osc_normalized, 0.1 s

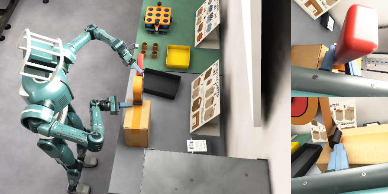R 477 47 1091, 96 23 -18, 24 -97 0, 0. L 524 200 1228, 72 -56 -41, 1 -58 81, 22. Base. Camera 727 -1040 2703, -8 58 -81, 99 12 -2

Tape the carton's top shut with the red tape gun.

[0.000, 0.000, 0.000, 0.000, 0.000, 0.000, 0.99, -0.002, 0.086, -0.008, -0.013, -0.002, -0.003, 1.00, 0.000, 0.000, 0.000]
